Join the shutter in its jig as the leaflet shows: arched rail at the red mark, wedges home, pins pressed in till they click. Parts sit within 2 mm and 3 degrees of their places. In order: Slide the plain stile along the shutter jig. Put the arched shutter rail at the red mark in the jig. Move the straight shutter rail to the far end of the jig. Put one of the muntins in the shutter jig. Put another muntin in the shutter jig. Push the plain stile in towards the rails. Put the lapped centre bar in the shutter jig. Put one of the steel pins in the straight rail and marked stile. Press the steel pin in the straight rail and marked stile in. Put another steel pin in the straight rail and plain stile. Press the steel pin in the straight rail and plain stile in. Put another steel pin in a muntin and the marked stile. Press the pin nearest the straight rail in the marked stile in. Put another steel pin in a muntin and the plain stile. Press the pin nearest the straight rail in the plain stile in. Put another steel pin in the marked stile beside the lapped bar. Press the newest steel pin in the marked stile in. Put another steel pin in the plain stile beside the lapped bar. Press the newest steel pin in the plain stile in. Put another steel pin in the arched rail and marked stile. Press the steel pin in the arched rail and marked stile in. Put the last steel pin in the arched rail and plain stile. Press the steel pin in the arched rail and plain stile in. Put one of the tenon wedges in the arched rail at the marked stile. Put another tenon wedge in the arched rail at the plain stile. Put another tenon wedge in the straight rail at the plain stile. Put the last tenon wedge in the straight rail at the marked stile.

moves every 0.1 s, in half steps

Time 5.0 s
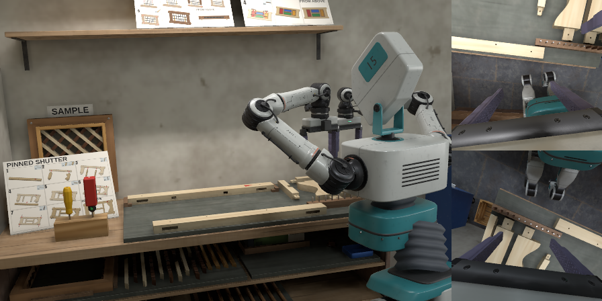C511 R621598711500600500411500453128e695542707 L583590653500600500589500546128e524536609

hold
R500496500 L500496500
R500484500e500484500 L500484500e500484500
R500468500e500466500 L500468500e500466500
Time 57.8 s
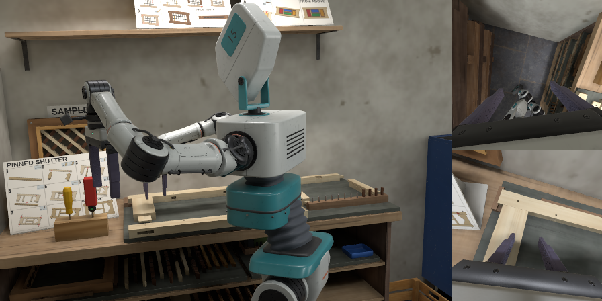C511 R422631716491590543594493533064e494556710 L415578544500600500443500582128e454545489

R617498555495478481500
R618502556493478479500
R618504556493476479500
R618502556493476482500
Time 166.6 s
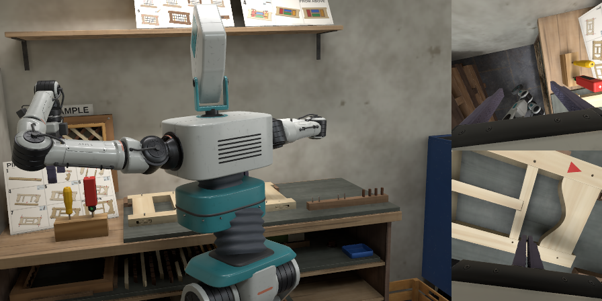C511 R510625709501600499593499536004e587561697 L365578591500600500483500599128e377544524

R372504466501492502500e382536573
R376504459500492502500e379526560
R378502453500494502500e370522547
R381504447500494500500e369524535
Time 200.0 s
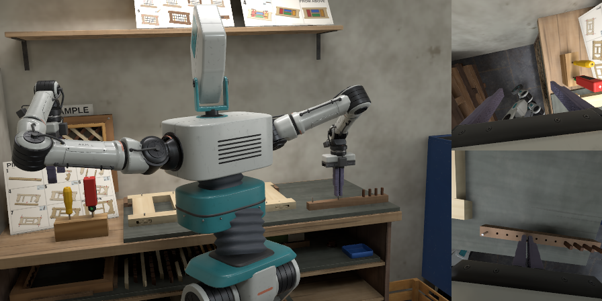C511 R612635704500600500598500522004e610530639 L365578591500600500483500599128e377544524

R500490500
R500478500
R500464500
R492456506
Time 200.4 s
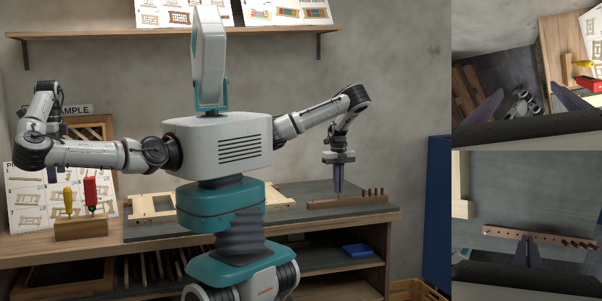C511 R612631704500600500598500522004e610528637 L365578591500600500483500599128e377544524

R474462523500498502500e499494506
R453476542500494500500e501502529
R432488562500492500500e501508556
R419496573500492500500e499514574
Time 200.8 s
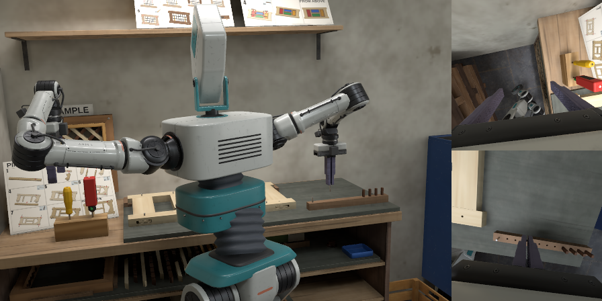C511 R603624712500600500597500526004e609528643 L365578591500600500483500599128e377544524

R412500578500492500500e497522583
R409504581500492500500e492530588
R411506582502492500500e487540589
R409506579501492502500
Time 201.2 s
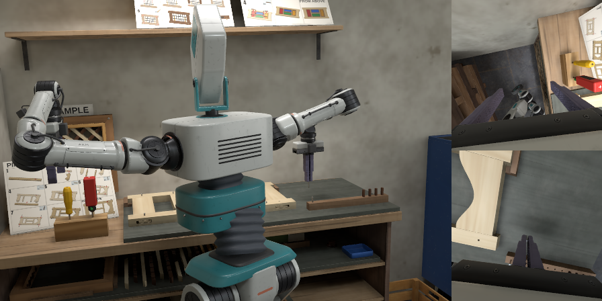C511 R583625730500600499595500531004e607535663 L365578591500600500483500598128e377544524

R409504581502490500500
R411504582500490500500
R411506582500492500500
R411506580502492500500
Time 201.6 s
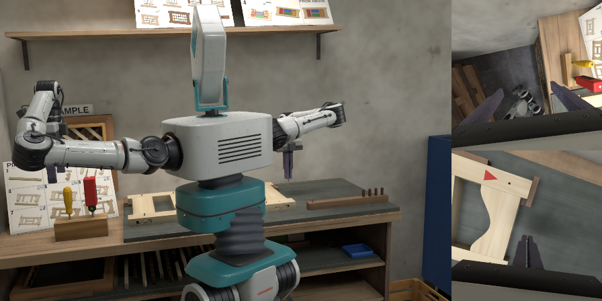C511 R563626748500600499593501538004e600550684 L365578591500600500483500599128e377544524

R412506578502490500500
R414504576502492499500e419576575
R424506568502494499500e415554566
R434504561504492499500
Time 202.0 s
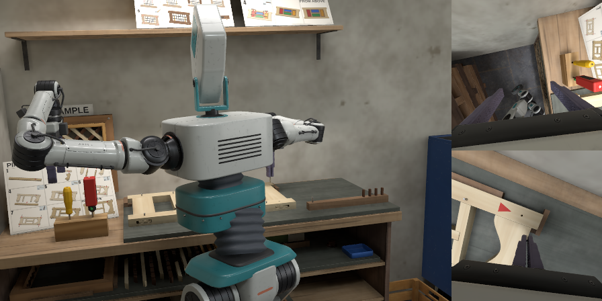C511 R545627764500600499590501543004e583567700 L365578591500600500483500599128e377544524

R448508547
R460508538502496500500
R476508525
R487508513502498500500
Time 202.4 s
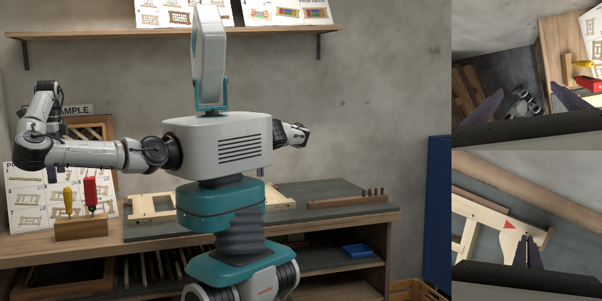C511 R535629772500600499589501546004e570571707 L365578591500600500483500599128e377544524

R495506505
R500502502
hold
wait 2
R500502500
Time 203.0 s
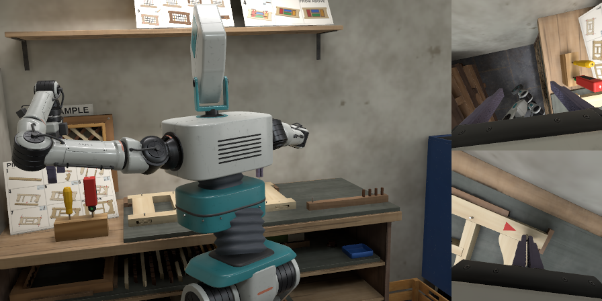C511 R535629773500600500589500546004e570572707 L365578591500600500483500598128e377544524

R500506500
R500510500500500498500
R500510500
R500512500
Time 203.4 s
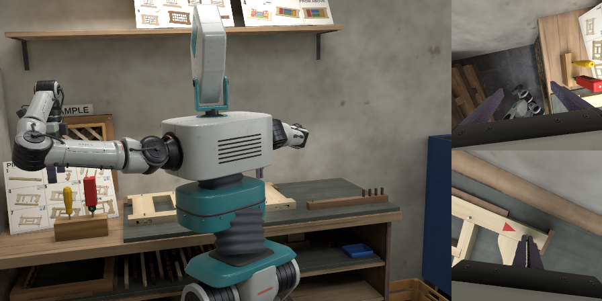C511 R535631773500600500589500546004e570572707 L365578591500600500483500599128e377544524

R500512500
R500512500
R500512500
R500512500
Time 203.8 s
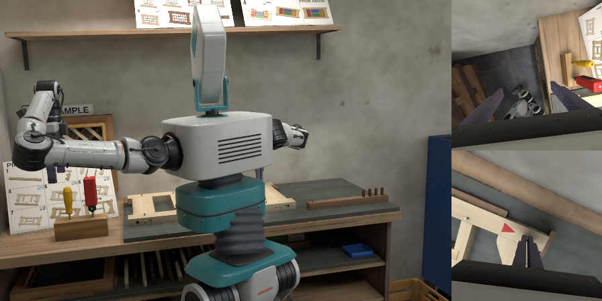C511 R535634773500600500589500547004e570573707 L365578591500600500483500599128e377544524

R500510500
R500510500
R500510500
hold
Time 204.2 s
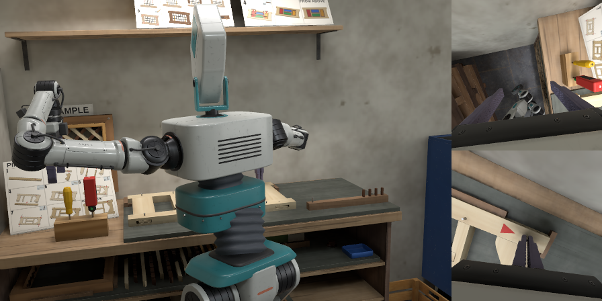C511 R534636773500600500589500546004e570574707 L365578591500600500483500599128e377544524

R502504500
hold
hold
R500502500500500500513
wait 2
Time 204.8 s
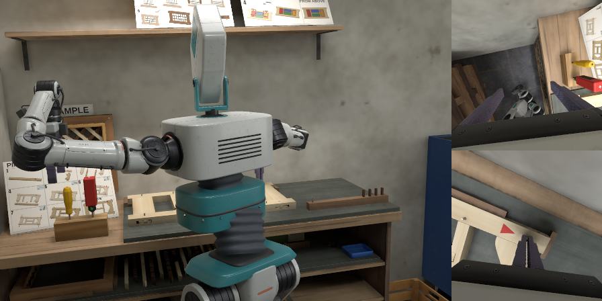C511 R535636773500600500589500547006e570574707 L365578591500600500483500599128e377544524

hold
R500498500
R500490500
R502480500
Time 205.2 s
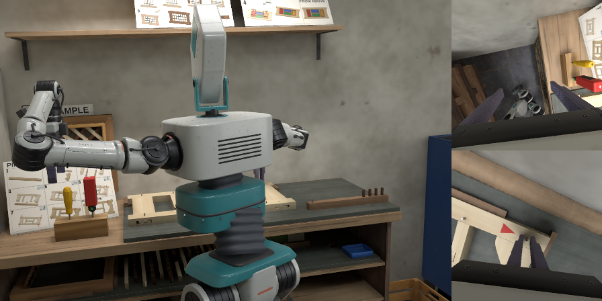C511 R535636773500600500588500547017e570573707 L365578591500600500483500599128e377544524

R507480504
R513488507
R515502508
R513514505
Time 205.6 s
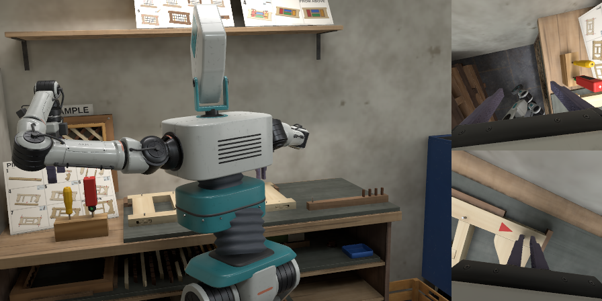C511 R537633774500600500589500546017e570572707 L365578591500600500483500599128e377544524

R506522501
R502526500
R502530500
R502532500
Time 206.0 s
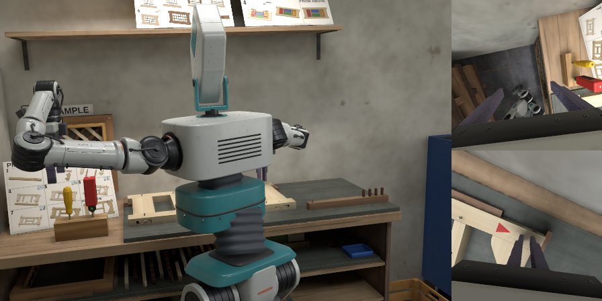C511 R538636775499600501589500546018e570573707 L364578590500600500483500598128e377544524

R502528499
R502524499
R502514499
R502502499
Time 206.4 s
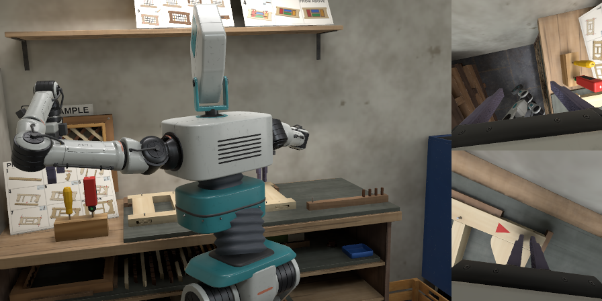C511 R537636775499600501589501546017e570573706 L365578590500600500483500599128e377544524

R502492499
R502486500
R500486500
hold
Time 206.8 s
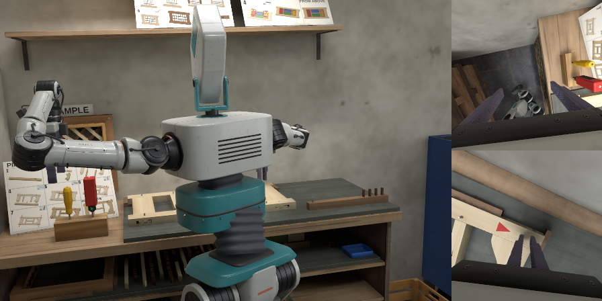C511 R538634774500600500589500547017e570573707 L365578591500600500483500599128e377544524

hold
hold
R504492493
R511486480500502500500
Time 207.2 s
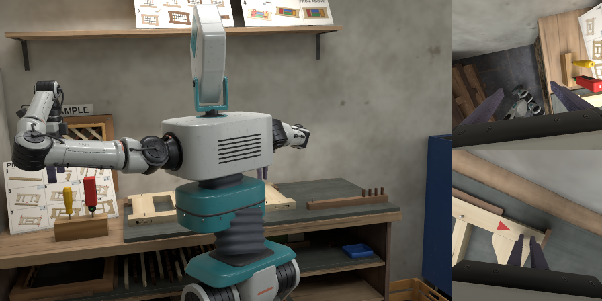C511 R538633773500600500589500546017e571572706 L365578591500600500483500599128e377544524

R527484457500504500500
R540486433500506500500
R554490412500508500500
R564496396498510501500
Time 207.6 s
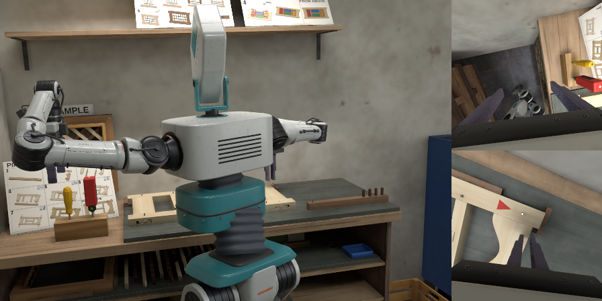C511 R548631757501600501591499542017e588566697 L365578591500600500483500599128e377544524

R567498388498512501500
R566498384498512501500
R566498384498510501500e549394405
R568500385498510501500
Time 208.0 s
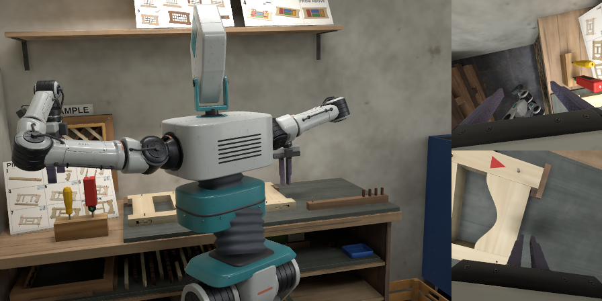C511 R563630733501600501594499534017e603542677 L365578591500600500483500598128e377544524

R568500385498512501500
R568500387498512501500
R561500397498510501500
R554500410498508500500
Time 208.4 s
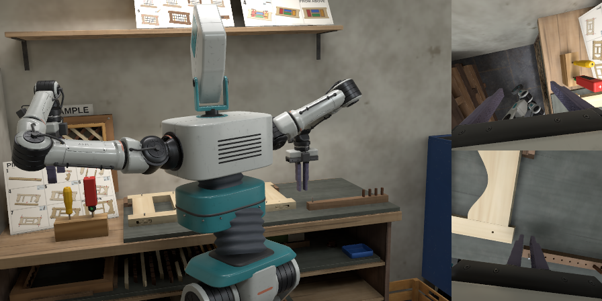C511 R577630709500600501596500526017e606525654 L365578591500600500483500599128e377544524

R544502426498508500500e498474430
R534502442498506500500e499486444
R523502462498504500500
R513504478
